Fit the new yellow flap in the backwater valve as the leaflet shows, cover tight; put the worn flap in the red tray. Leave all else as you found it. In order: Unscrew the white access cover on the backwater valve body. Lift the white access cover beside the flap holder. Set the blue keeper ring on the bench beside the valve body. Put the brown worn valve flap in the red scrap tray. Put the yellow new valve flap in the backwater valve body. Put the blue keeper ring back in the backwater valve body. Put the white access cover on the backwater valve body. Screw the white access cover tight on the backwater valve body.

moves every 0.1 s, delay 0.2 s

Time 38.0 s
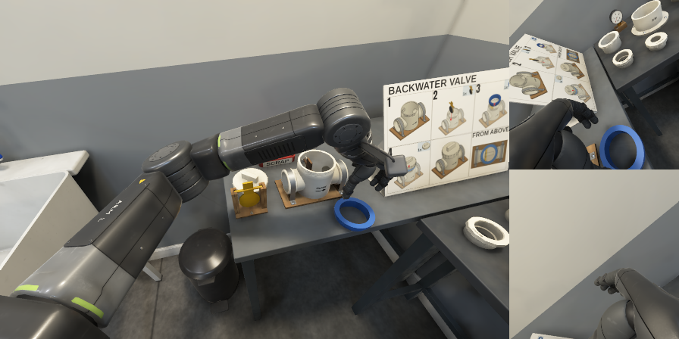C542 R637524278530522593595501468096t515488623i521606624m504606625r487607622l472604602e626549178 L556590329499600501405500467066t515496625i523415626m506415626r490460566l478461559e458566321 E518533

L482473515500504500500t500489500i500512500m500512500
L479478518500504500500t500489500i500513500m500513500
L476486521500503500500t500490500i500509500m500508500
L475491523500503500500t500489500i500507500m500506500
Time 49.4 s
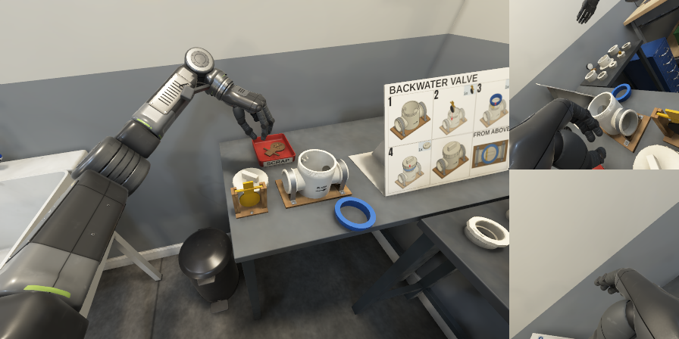C543 R637524278531522593595501468096t515488623i521606624m504606625r487607622l472604602e626548178 L497578367525596491410527535014t515468624i523439625m506439625r490460566l479461559e429562321 E518533

L494499474503520504500e501496500
L494500474503519505500
L494500473503519504500
L494501474503520504500e498494500
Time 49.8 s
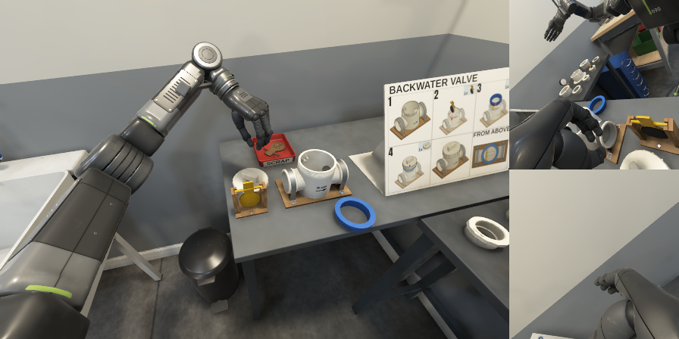C543 R637524278531522593595502468096t515488623i521606624m504606625r487607622l472604602e626548178 L495578357516598489422520559014t515468624i523439625m506439625r490460566l479461559e430561322 E518533

L494501474504520504500e494488499
L494501475504520503500e492483499
L494502475504519502500e492485499
L494503477504520502500e495488499
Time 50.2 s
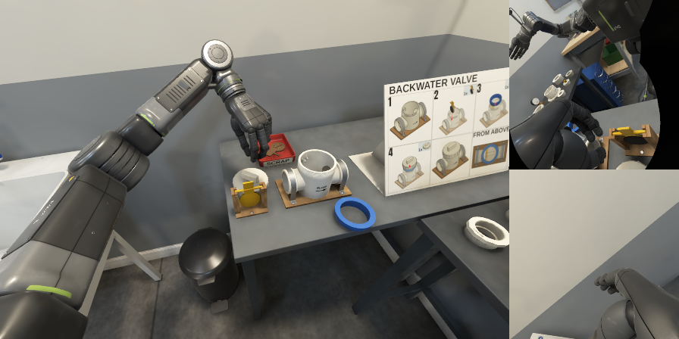C543 R638524278530522593595501468096t515488623i521606624m504606625r487607622l472604602e626548178 L493578347507599491440512579014t515468624i523439625m506439625r490460566l479461559e429559322 E518533

L495504478505520502500e496487499
L495506481505518502500e497486499
L496508487504515502500e497489498
L497506492502511501500
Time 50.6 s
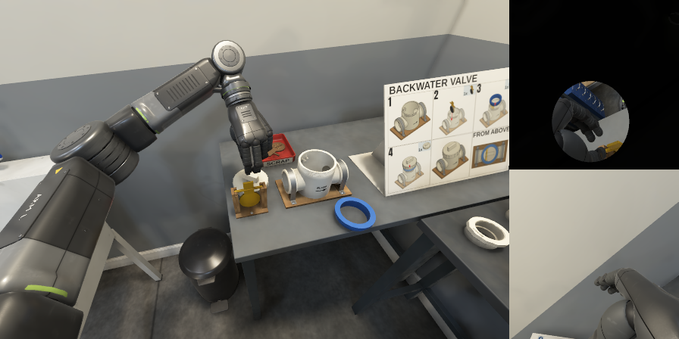C543 R638524278531522593595501468096t515488623i521606624m504606625r487607622l472604602e626548178 L491580338502600496464505593014t515468624i523439625m506439625r490460566l479461559e426553321 E518533

hold
L499500499
hold
hold
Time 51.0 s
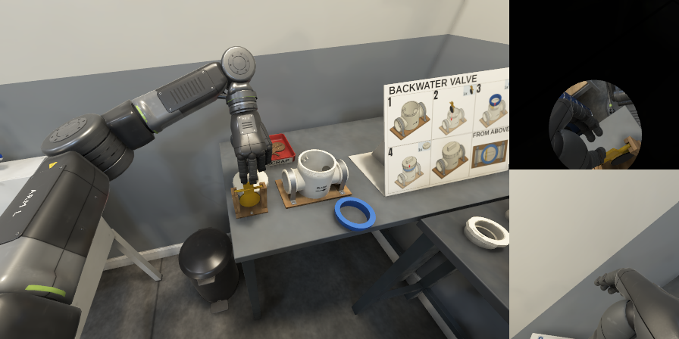C543 R638524278530522593595501468096t515488623i521606624m504606625r487607622l472604602e626548178 L490583335500600500479500598014t515468624i523439625m506439625r490460566l479461559e426551321 E518533

L498503503501500500500
L498508507501501500500e502498500
L498514507e501497500
L499517504500501500500
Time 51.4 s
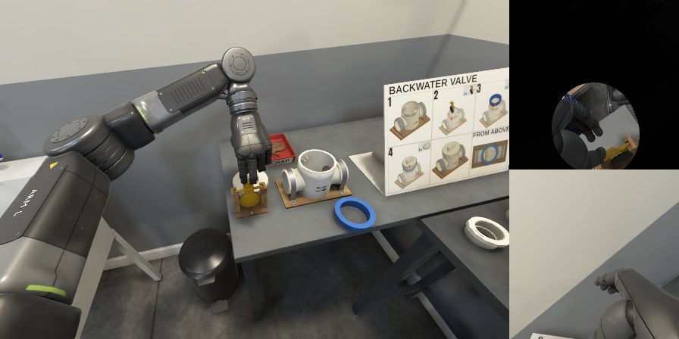C543 R638524278531522593595501468096t515488623i521606624m504606625r487607622l472604602e626548178 L490584336500600500479500598014t515468624i523439625m506439625r490460566l479461559e426551321 E518533

L499518500
L499514499
L499508499
hold
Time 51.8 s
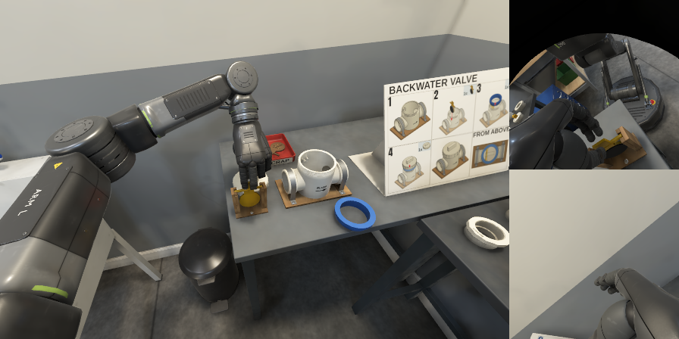C543 R638524278530522593595501468096t515488623i521606624m504606625r487607622l472604602e626548178 L490590337499600500480500598014t515468624i523439625m506439625r490460566l479461559e426552321 E518533

hold
Lt500498500i500502500m500502500
Lt500496500i500504500m500504500
Lt500496500i500504500
Lt500496500i500505500m500504500
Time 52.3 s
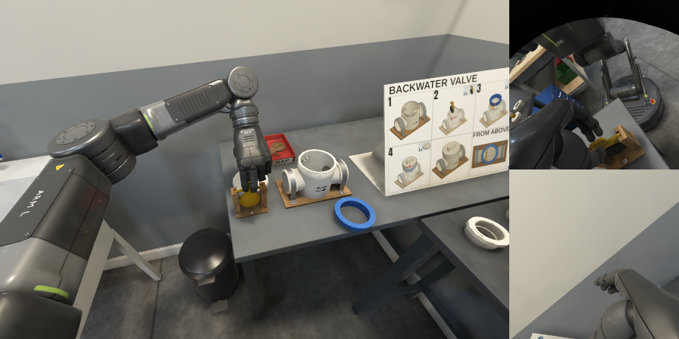C543 R638524278531522593595501468096t515488623i521606624m504606625r487607622l472604602e626548178 L490592337500600500480500598013t515468624i523439625m506439625r490460566l479461559e426553321 E518533

Lt500496500i500505500m500504500
Lt500496500i500505500m500504500
Lt500501500m500505500
Lt500494498i500502499m500502499
